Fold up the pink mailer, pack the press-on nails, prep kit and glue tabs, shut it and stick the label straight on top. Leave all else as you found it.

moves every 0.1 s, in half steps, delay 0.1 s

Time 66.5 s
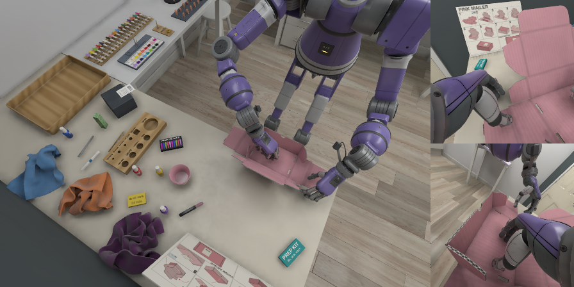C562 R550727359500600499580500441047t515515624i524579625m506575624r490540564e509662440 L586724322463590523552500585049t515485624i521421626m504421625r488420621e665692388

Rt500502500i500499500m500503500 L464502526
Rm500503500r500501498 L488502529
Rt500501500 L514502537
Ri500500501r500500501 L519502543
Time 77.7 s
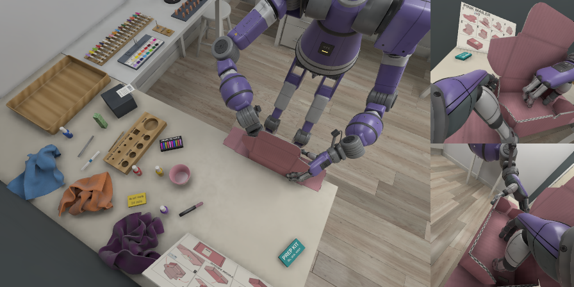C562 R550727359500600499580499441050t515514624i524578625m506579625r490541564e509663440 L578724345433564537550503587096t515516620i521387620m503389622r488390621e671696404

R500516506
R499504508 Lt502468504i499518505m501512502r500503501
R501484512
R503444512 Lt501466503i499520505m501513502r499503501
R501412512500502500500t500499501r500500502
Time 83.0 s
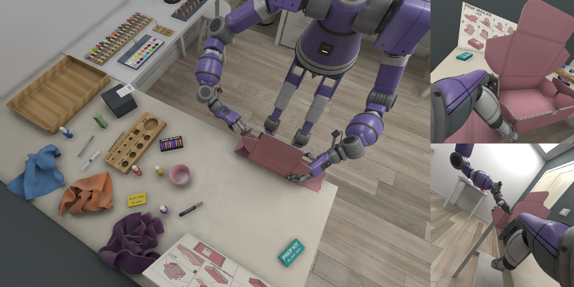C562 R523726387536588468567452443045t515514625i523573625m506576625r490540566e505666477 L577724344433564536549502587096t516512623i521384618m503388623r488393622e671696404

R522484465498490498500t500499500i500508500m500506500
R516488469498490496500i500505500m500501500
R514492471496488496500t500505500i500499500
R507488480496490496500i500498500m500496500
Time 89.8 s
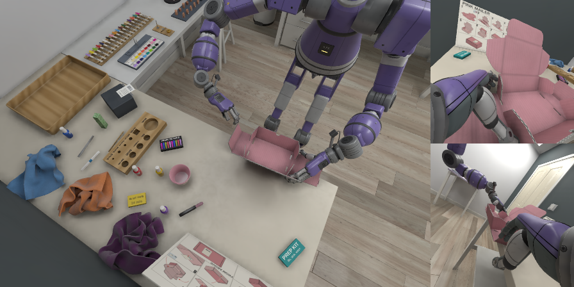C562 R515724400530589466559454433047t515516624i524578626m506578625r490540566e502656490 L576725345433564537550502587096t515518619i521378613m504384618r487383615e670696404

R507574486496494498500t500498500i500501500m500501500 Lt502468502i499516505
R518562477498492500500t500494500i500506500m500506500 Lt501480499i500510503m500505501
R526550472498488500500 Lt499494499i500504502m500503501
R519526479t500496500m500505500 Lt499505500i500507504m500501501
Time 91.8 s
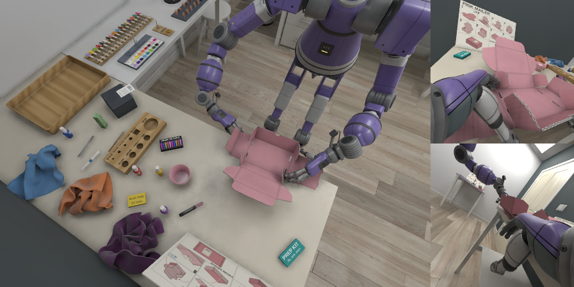C562 R519743394536587465563450440064t515507624i524586626m506587625r490540566e509672477 L576725345433564537550502587096t515521618i521385619m504385620r488384616e671696404

R477500517 L514486493
R481500515 L523478489500500498500t500498501i500501501r500501500
R489500509 L545458481498500496500t500494502i500504501m500502500
L554446477495498492500t500497502i500504502m500503502r500504503
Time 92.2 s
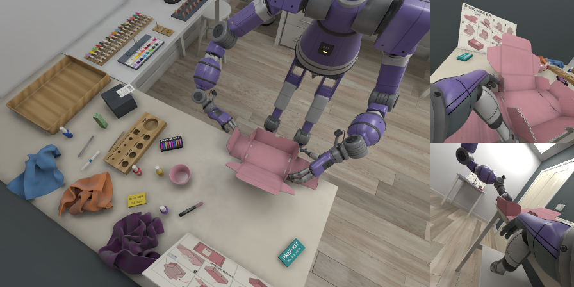C562 R515743398536586465563450440064t515507624i524586626m506587625r490540566e509671477 L580722344433565537550502587096t515521618i521385619m504385620r488384617e673695403

R500500500 L537454488491498483500t500497502i500504503m500504503r500504503
L518464497489498477500i500502502m500503503r500505503
L508470501490496475500t500496502i500505503m500505503r500506503
L506472502488496473500t500495503i500507504m500505503r500506502
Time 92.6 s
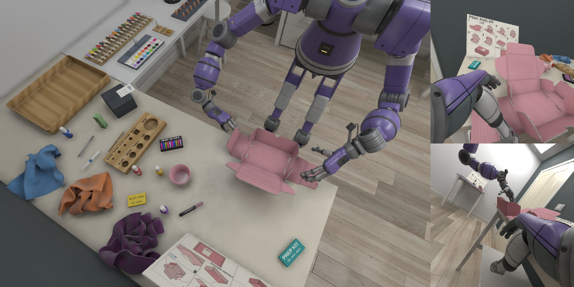C562 R514743398536587465563450440064t515507624i524586626m506587625r490540566e509671477 L589712341441574532549502587096t515517620i521389622m504388623r488389619e680692400

L504472504486498475500t500496502m500506502r500505501
L500476504486502475500t500494503i500505502m500505501r500505500
L494478506485512477500i500505501m500505500r500506500
L487482509483522481500t500492501i500504500m500505500r500506500
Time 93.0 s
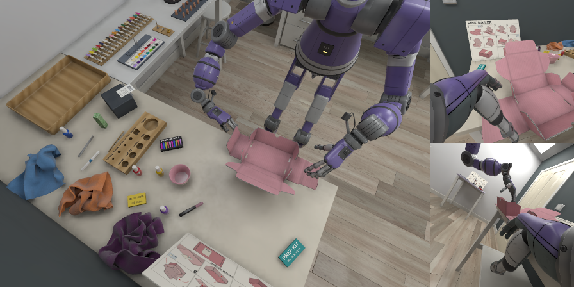C562 R514743398536587465563450440064t515507624i524586626m506587625r490540566e509671477 L590706341456587523548501588096t515512623i521397625m504395625r488396621e679691395

L483490511485528485500t500495501i500504500m500505500r500505500
L479494513487532489500t500495500i500504500m500505500r500504500
L479496513487534491500t500498500i500501500m500501500
L479498511488532493500t500487501i500507501m500503500r500503500
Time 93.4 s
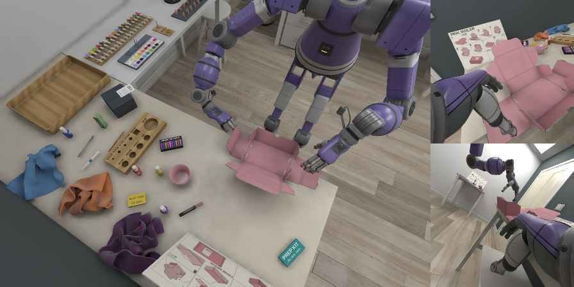C562 R514743398536587465563450440064t515507624i524586626m506587625r490540566e509671477 L587704343472594519565504576089t515505624i521402625m504401625r488402621e677688387

L479496511488532493500t500497500i500503500m500504500
L477496513487534491500t500492501i500505501m500503500r500503500
L477496513487534491500t500503499i500498499
L479496513489534491500t500501500i500499500r500503500
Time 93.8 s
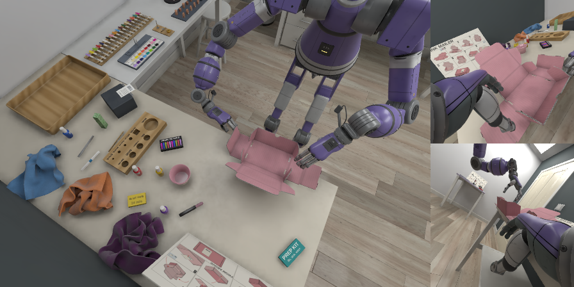C562 R514743398536587465563450440064t515507624i524586626m506587625r490540566e509671477 L583703346482597515582506557077t515498625i521407626m504405625r488405621e675685380

L481496513489532491500t500491500i500505500m500504500
L479496513487532491500t500501500i500500499m500501500
L479496513486532493500t500499499i500503499m500505500r500502500
L479498513488532493500t500495500i500502500r500503500
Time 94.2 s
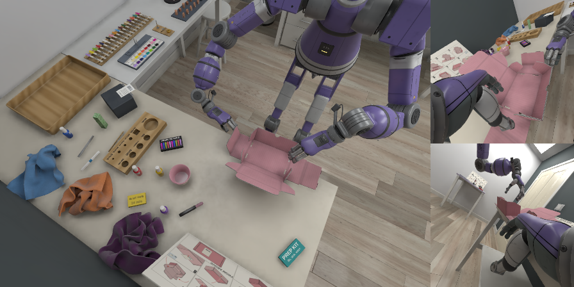C562 R514743398536587465563450440064t515507624i524586626m506587625r490540566e509671477 L579702348493599509594504534070t515493625i521410626m504407625r488408621e671683374

L479498513489532491500t500502499i500502500m500501500r500502500
L481496511489528491500t500497500i500504500m500501500r500502500
Lt500502500i500501500m500502500
L498500502500504500500
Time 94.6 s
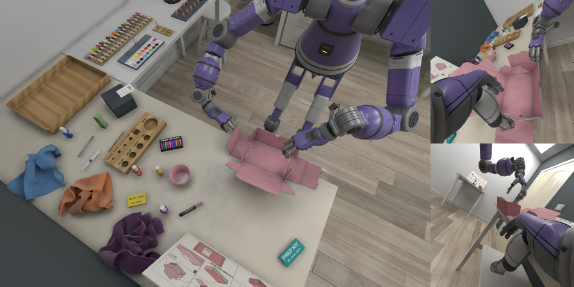C562 R514743398536587465563450440064t515507624i524586626m506587625r490540566e509671477 L574702350500600500599500511069t515494624i521411625m504409625r488410621e665680369

Lt500501500
hold
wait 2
L502498500
hold
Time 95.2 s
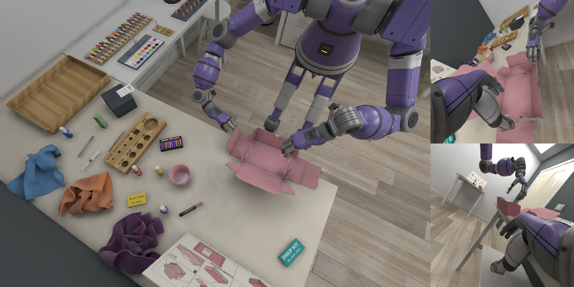C562 R514743398536587465563450440064t515507624i524586626m506587625r490540566e509671477 L574702351500600500600500509068t515495625i521412625m504411625r488411621e665680368

hold
hold
L469506516500516500500t500497500i500503500m500503500r500503500
L438510530500530500500t500491500i500505500r500506500
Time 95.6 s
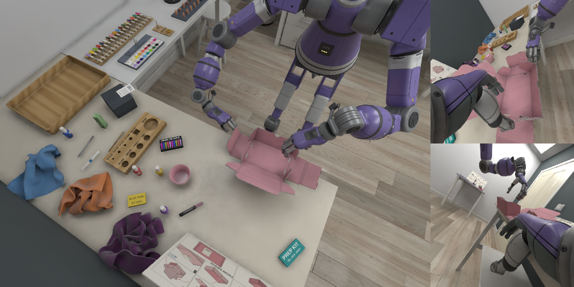C562 R514743398536587465563450440064t515507624i524586626m506587625r490540566e509671477 L574702351500600500600500508068t515495625i521412625m504411625r488411621e665680368

L428512535500536500500t500499500i500502500m500502500r500502500
L430514535500538500500t500496500i500505500m500505500r500505500
L435526536500536500500t500497500i500505500m500505500r500505500
L441542536500534500500t500493500i500507500m500507500
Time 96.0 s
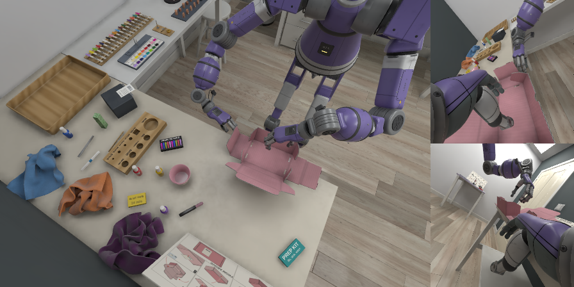C562 R514743398536587465563450440064t515507624i524586626m506587625r490540566e509671477 L558705359500600500598500480059t515490625i521417625m504416625r488416621e651680366

L458566533500528502500t500496500i500505500m500505500r500505500
L472584530500522502500t500496500i500505500m500505500r500505500
L488582525500514500500t500496500i500505500m500505500
L500568524m500505500r500504500
